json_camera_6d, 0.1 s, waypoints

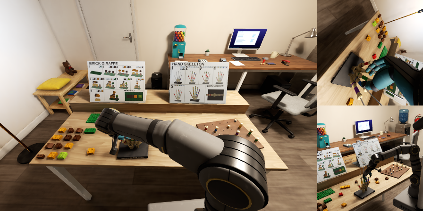R -149 145 554, 47 47 75, -85 0 53, 25, tips 12 21 105, 20 58 106, 5 58 106. Base. Camera 1415, 0 -79 -62
{"arm": {"position": [-0.149, 0.145, 0.554], "rotation": [-0.247, 0.884, -0.398, -0.848, 0.002, 0.530], "gripper": 0.025, "thumb": [0.012, 0.021, 0.105], "index": [0.020, 0.058, 0.106], "middle": [0.005, 0.058, 0.106]}, "base": [0.000, 0.000, 0.000]}

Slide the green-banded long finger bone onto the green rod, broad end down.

{"arm": {"position": [-0.058, 0.110, 0.553], "rotation": [-0.439, 0.823, -0.359, -0.783, -0.155, 0.602], "gripper": 0.025, "thumb": [0.012, 0.020, 0.105], "index": [0.020, 0.058, 0.105], "middle": [0.005, 0.058, 0.106]}, "base": [0.000, 0.001, 0.000]}
